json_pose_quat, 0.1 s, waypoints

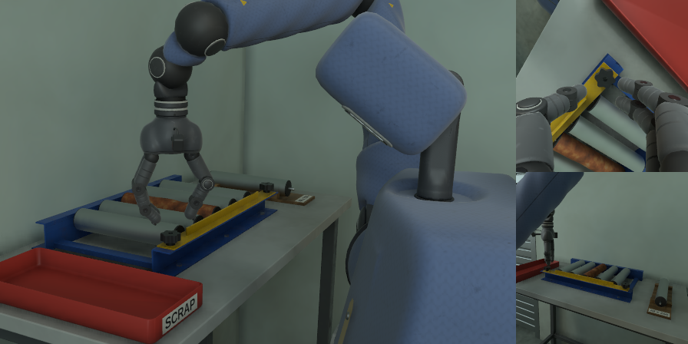R 485 -314 118, 0 -2 -100, 90 44 -1, 44, tips 0 -34 176, 15 32 178, -15 32 178. Base. Camera 118 647 416, 20 -96 -21, -98 -22 3
{"arm": {"position": [0.485, -0.314, 0.118], "rotation": [0.002, 0.531, 0.847, -0.008], "gripper": 0.044, "thumb": [0.000, -0.034, 0.176], "index": [0.015, 0.032, 0.178], "middle": [-0.015, 0.032, 0.178]}, "base": [0.000, 0.000, 0.000]}

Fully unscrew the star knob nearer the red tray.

{"arm": {"position": [0.488, -0.303, 0.118], "rotation": [-0.002, 0.582, 0.813, -0.004], "thumb": [0.000, -0.035, 0.176]}, "base": [0.000, 0.000, 0.001]}
